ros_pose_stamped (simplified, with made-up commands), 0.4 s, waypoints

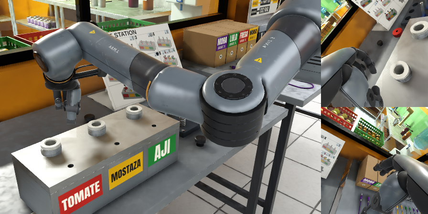R 431 -396 466, -1 0 -100, 90 -43 -1, 96, tips 17 -13 122, 29 106 123, 6 107 125, -18 107 121. L 511 449 171, 0 1 -100, -76 64 1, 14, tips 17 -25 108, 26 -68 109, 6 -43 75, -13 -40 66. Base. Camera -67 907 543, 51 -74 -43, -82 -58 3
right_pose: {position: {x: 0.4314, y: -0.3962, z: 0.4660}, orientation: {x: -0.845, y: -0.535, z: 0.002, w: 0.003}}
right_gripper: {position: 0.0960}
right_thumb: {thumb_x: 0.0169, thumb_y: -0.0127, thumb_z: 0.1219}
right_index: {index_x: 0.0291, index_y: 0.1060, index_z: 0.1235}
right_middle: {middle_x: 0.0056, middle_y: 0.1070, middle_z: 0.1246}
right_ring: {ring_x: -0.0180, ring_y: 0.1068, ring_z: 0.1211}
left_pose: {position: {x: 0.5111, y: 0.4493, z: 0.1710}, orientation: {x: -0.421, y: 0.907, z: 0.004, w: 0.001}}
left_gripper: {position: 0.0142}
left_thumb: {thumb_x: 0.0168, thumb_y: -0.0250, thumb_z: 0.1076}
left_index: {index_x: 0.0259, index_y: -0.0678, index_z: 0.1092}
left_middle: {middle_x: 0.0056, middle_y: -0.0435, middle_z: 0.0746}
left_ring: {ring_x: -0.0131, ring_y: -0.0402, ring_z: 0.0664}
base: {forward: 0.0000, left: 0.0000, turn_left: 0.000}

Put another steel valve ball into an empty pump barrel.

right_pose: {position: {x: 0.4316, y: -0.3962, z: 0.4660}, orientation: {x: -0.845, y: -0.535, z: 0.002, w: 0.003}}
left_pose: {position: {x: 0.5286, y: 0.2985, z: 0.1643}, orientation: {x: -0.391, y: 0.920, z: 0.002, w: 0.002}}
left_gripper: {position: 0.0146}
left_thumb: {thumb_x: 0.0169, thumb_y: -0.0243, thumb_z: 0.1076}
left_index: {index_x: 0.0262, index_y: -0.0678, index_z: 0.1092}
left_middle: {middle_x: 0.0056, middle_y: -0.0435, middle_z: 0.0748}
left_ring: {ring_x: -0.0131, ring_y: -0.0402, ring_z: 0.0665}
